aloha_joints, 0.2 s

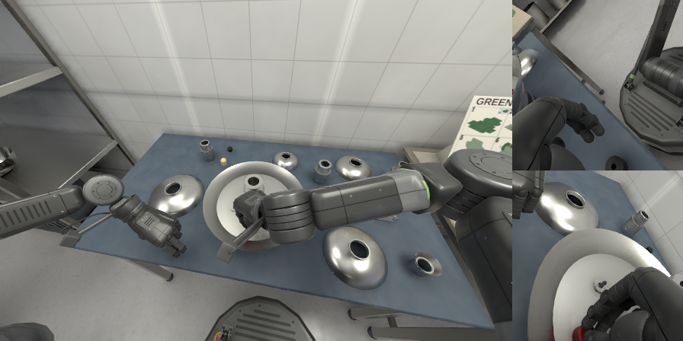R joints 96 16 -93 127 50 -74 71, 345 82 119, 0 0 -100, 70 71 0, 0, tips 15 41 125, 24 52 125, 6 50 125, -10 40 65, -21 39 59. L joints 57 91 -70 124 117 -64 -85, 273 307 50, 0 0 -100, 26 97 0, 59, tips 15 -10 124, 23 -84 125, 6 -84 125, -10 -41 66, -21 -39 59. Torso joints 191. Base. Head 10 39. Camera 150 17 553, 66 13 -74, 17 -98 -2
[1.003, 1.588, -1.214, 2.164, 2.048, -1.121, -1.477, 0.62, 0.015, -0.010, 0.124, 0.023, -0.084, 0.125, 0.006, -0.084, 0.125, -0.010, -0.041, 0.066, -0.021, -0.039, 0.059, 1.667, 0.279, -1.631, 2.217, 0.872, -1.294, 1.247, 0.00, 0.015, 0.041, 0.125, 0.024, 0.052, 0.125, 0.006, 0.050, 0.125, -0.010, 0.040, 0.065, -0.021, 0.039, 0.059, 0.191, 0.000, 0.000, 0.000, 0.175, 0.682]

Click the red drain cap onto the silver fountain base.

[1.004, 1.588, -1.213, 2.164, 2.049, -1.122, -1.477, 0.62, 0.015, -0.010, 0.124, 0.023, -0.084, 0.125, 0.006, -0.084, 0.125, -0.010, -0.041, 0.066, -0.021, -0.039, 0.059, 1.654, 0.277, -1.643, 2.211, 0.859, -1.292, 1.251, 0.00, 0.016, 0.049, 0.122, 0.023, 0.049, 0.123, 0.006, 0.044, 0.123, -0.010, 0.040, 0.063, -0.020, 0.039, 0.056, 0.191, 0.000, 0.000, 0.000, 0.175, 0.682]
